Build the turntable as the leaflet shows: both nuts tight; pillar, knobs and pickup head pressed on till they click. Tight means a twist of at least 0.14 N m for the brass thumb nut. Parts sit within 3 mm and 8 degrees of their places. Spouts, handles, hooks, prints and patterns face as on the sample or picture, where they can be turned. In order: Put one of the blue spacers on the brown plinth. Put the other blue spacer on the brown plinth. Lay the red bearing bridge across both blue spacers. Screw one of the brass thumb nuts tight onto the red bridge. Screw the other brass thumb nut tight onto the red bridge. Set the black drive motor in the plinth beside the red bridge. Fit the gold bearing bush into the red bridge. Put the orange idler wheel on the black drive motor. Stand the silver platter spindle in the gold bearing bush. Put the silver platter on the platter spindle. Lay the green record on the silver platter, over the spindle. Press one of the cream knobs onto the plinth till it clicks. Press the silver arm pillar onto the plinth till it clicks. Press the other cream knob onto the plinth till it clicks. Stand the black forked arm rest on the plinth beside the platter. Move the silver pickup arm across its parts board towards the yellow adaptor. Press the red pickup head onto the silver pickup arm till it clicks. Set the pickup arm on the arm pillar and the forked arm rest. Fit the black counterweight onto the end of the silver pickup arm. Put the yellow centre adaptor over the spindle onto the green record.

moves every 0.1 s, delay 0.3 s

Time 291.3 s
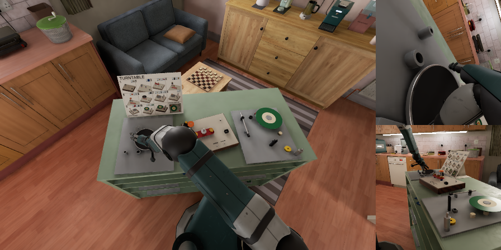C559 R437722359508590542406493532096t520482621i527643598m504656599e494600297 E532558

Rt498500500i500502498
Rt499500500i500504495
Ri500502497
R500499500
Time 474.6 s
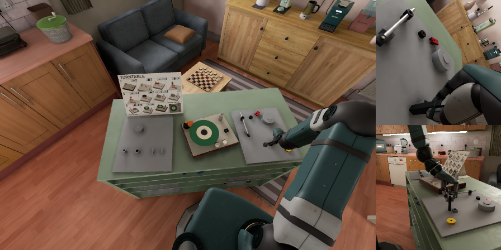C559 R628710353523597494527500596000t515537624i516560625m507544567e593577300 E532558

R501501499503511508500
R501501499502507505500
hold
hold
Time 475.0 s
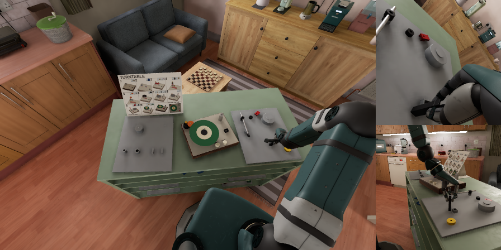C558 R628710354510599495543500590000t515537624i516560625m507544565e594577299 E532558

Rt501505499i501495499m500501500
Rt500502500i500498500m500501500
Rt500499500i500501500m500499500
Rt500497500i500503500m500499500
Rt500495500i500505500
R500501500500500500500t500490500i499507500m500500504
Rt500492500i499504500m499500505
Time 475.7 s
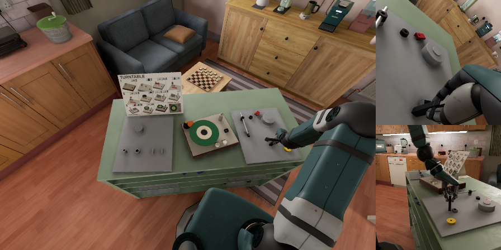C559 R628710353509600496545500589001t514536625i516561626m507544565e594577299 E532558

Rt501495500m499500503
Ri500499500m500500502
Rm500500502
R499498500
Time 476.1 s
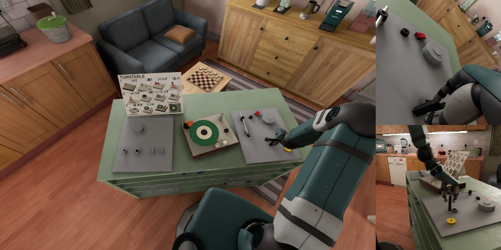C559 R628711353509600496545500589013t514528625i515567626m507543568e594577299 E532558

R499490501m500500502
R498481501m500500502
R498480501m500500502
R499483501m500500502
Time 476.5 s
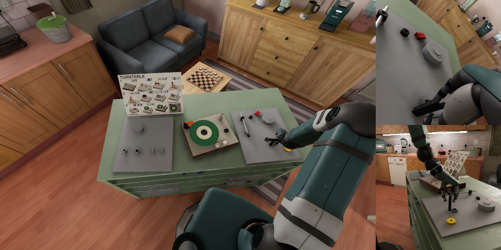C559 R628710353509600496545500589013t515527625i515567626m506543570e594576299 E532558

R499490500m500500502
Rm500500502
R500500500
hold
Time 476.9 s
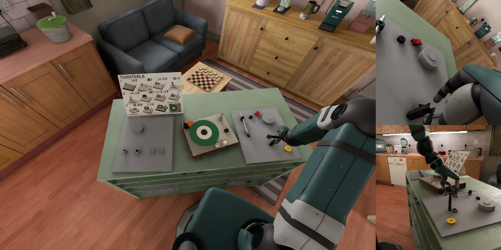C559 R627702354509600496545500589013t515527625i515567626m507543572e592570296 E532558

hold
hold
R501510501t500502500i500499500
R501518501500501501500
R501519500
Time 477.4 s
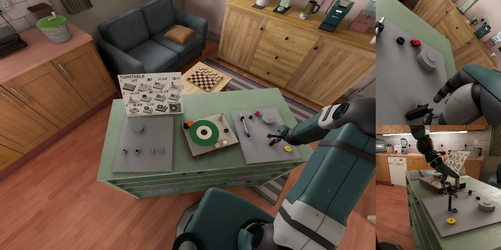C559 R627702354508600496545500589013t515527625i515566626m507543574e592570296 E532558

R501514500i500499500
R501508499
hold
R500500500
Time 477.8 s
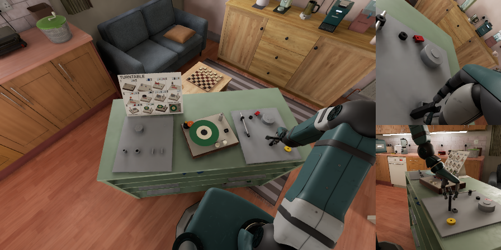C559 R627709354508600496546501589011t515529625i515566626m507543574e594576299 E532558

hold
Rt500505500i501494500
hold
Rt500505500i501493500
Rt500505500i500493500
Rt499505500i500494500
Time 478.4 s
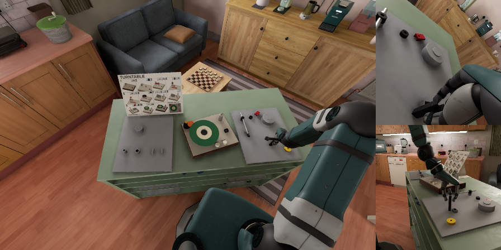C559 R628710354508600496546500589007t515531625i516563626m507543574e594577299 E532558

Rt500502499i500497499
Rt500506498i501493497m500501498
Rt501507497m500500497
Rt501509497i501492497m500500497
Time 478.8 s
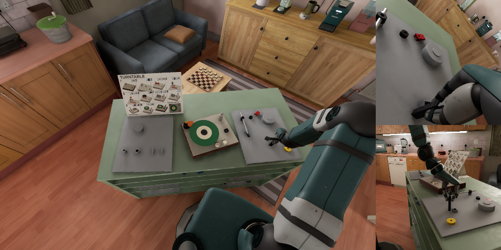C559 R628710354508600496546500589001t515534625i516558627m507543574e594576299 E532558

R500501500t501509498m500500497
Rt501508498m500500497
R499501500499495497500m500500497
R499502500497490493500
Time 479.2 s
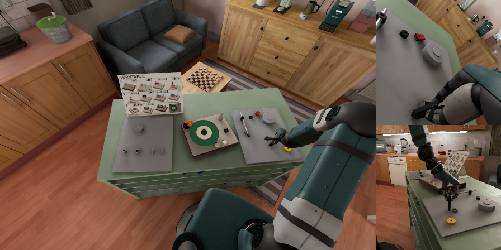C559 R628710354508600496546500589001t515535624i516557626m507543571e594577299 E532558

R498502500497488492500m500500497
R498502500497488492500
R498502500497488491500
R498502500498489492500m500501498
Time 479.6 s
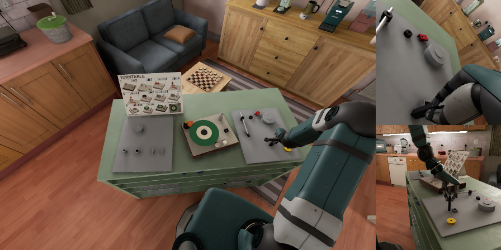C558 R628710354515599494537500593001t515535624i516557626m507544568e593577300 E532558

R499502499499494495500
hold
hold
hold
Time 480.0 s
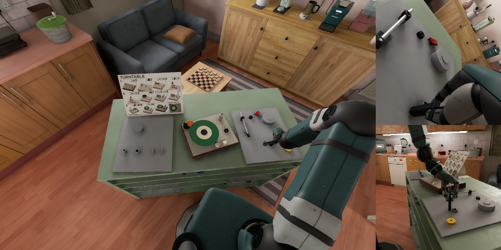C558 R627710354527596495522499598001t515535624i516557626m507544565e593577301 E532558

R500502500499500500500t501504499i501496499
Rt500499500i500499500
Rt500498500i500502500
Rt500496500i499504500
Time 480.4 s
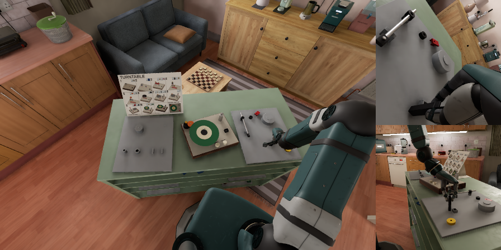C558 R627710354528596494521500598001t515535624i516557626m507545565e593577301 E532558

Rt500493500i499509500m500500502
Ri499508500m500499505
Rt501497500i500504500m500500504
Rm499499506
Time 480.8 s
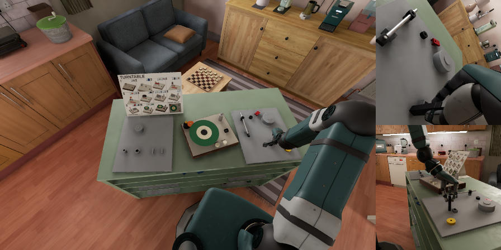C559 R627711354528596494521500598007t515531625i515561626m507545565e593577301 E532558

Rt500501500m499500505
Rm500499504
Rm500500502
R500500499500501501500m500500501
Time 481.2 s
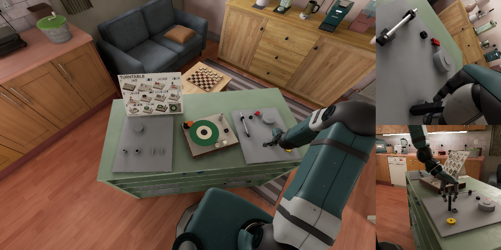C559 R627711354528596494521500598012t515527625i515566626m506543572e593577301 E532558

hold
R501501500
hold
R500500500
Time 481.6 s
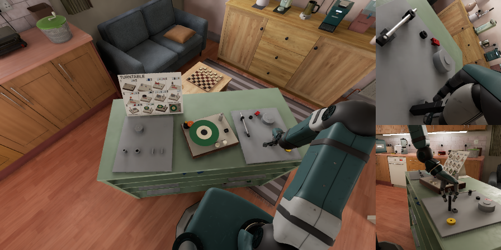C559 R627711354527596494522500598012t515528625i515566626m506543574e593577300 E532558

hold
Rt500506500i500493500
hold
Ri500493500
Rt500505500i501493500
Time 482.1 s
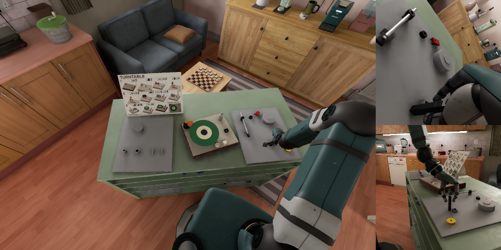C559 R627711354527596494522500598010t515529625i515565626m506543574e593578301 E532558

Rt500505500i501493500
Rt500502499i501496498
Rt500506498i501493497m500500499
Ri501493497m500500497
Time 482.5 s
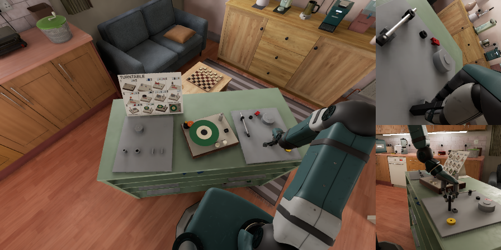C559 R627711354527596494522500598002t515534625i516558627m506543574e593577301 E532558

Rt501509498i501492498
Rm500500497
R500499500t501508498m500500497
R500497500
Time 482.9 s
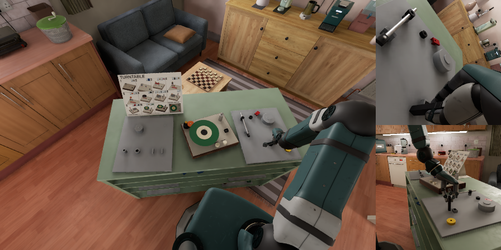C559 R627711354527596494522500598001t515534625i516557626m506544571e593578301 E532558

R495493501500499500500m500500497
R486487503501497500500
R473482505501495499500m500500497
R460481508503492499500
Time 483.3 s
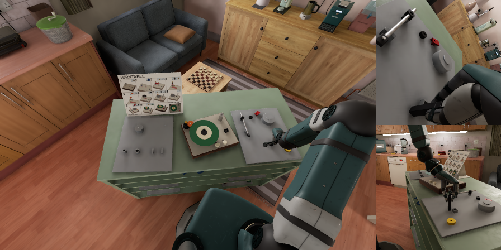C559 R627710354527596494521500598001t515534625i516557626m506544568e592576300 E532558

R452483510504490498500
R449485511504489498500
R447485511505489498500
R447486511505489498500
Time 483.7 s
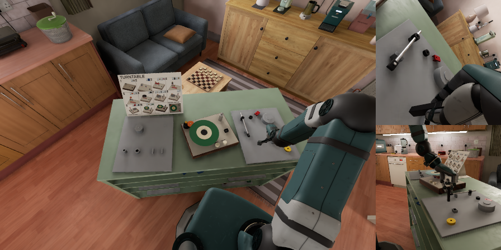C559 R611702357529596501511496599001t515534625i516557626m506544566e583569300 E532558

R447486511505488498500
R446487511505488499500
R447488511505489499500
R448489511505489500500
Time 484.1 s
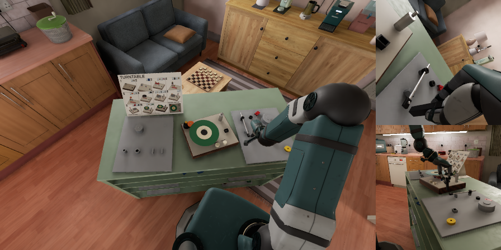C559 R589696362531594513493489599001t515534625i516557626m506544566e571564302 E532558

R453491510505490500500
R459494508505491500500
R469499506504493500500
R479503504502495500500
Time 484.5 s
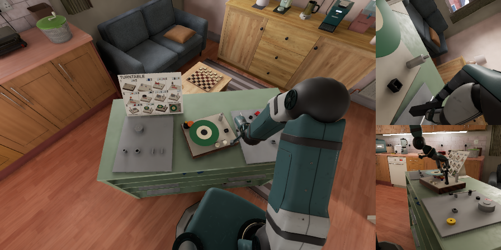C559 R568691367530592525477482596001t515534625i516557626m506544566e560562302 E532558

R489504502
R495503501
hold
hold
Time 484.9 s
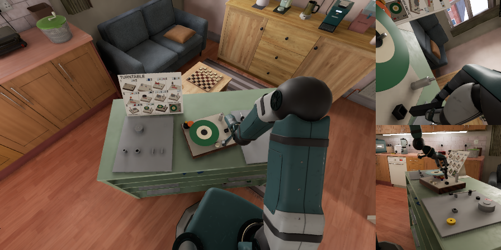C559 R559691369528591530470478593001t515534625i516557626m506544566e555563303 E532558

hold
R500504500501500500500t502507498m500501500
R501508500502500501500
R501510500
R501509500501500500500
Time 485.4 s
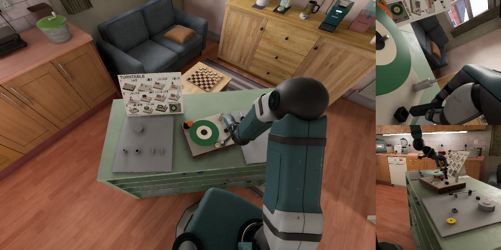C559 R558692370528591531470478593001t515534625i516557626m506544566e555564304 E532558

R500507500
R500504500
R500503500
R500502500
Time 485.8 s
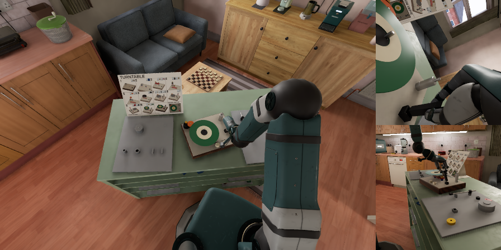C559 R558696370528591532470476592001t516534625i516557626m506545566e555568307 E532558

R501501499
R501501499499500500500
R501501501497500500500
R500501503494500501500
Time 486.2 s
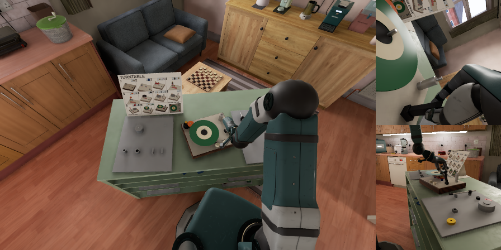C558 R558697370528590532470476592001t516534625i516557626m506545566e555569307 E532558

R500500504491500501500
R500500505490500501500
R501501506491500501500
R501502506491500500500
